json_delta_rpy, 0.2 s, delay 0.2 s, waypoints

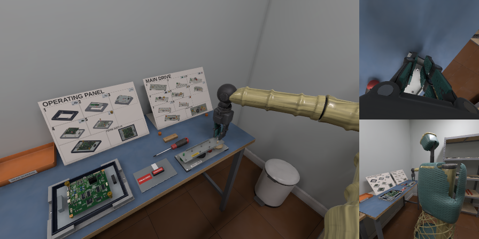R 667 -440 55, -1 0 -100, -90 -44 1, 18. Base. Head -20 35. Camera 133 -31 605, 77 -27 -58, -33 -94 0

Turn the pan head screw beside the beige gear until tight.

{"arm": {"position": {"x": 7.6, "y": 9.2, "z": -0.3}, "rotation": {"roll": 0.1, "pitch": 0.0, "yaw": 47.4}, "grip": 0.12}, "base": {"forward": 0.0, "left": 0.0, "turn_left": -0.1}}
